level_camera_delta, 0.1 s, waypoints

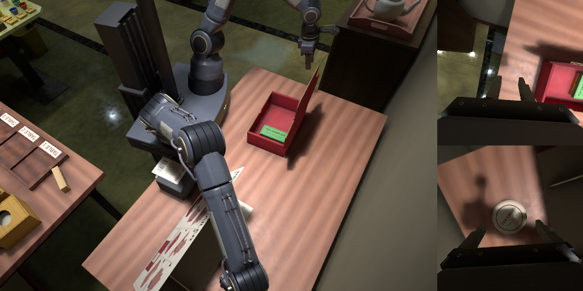R -2 880 71, -10 99 -9, -69 0 72, 110. L 327 793 932, 16 99 -7, -41 0 -91, 36. Base. Camera 955, -6 83 56, 100 7 0

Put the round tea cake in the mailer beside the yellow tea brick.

R499527497500500500500 L500500499500500499500 B501500500
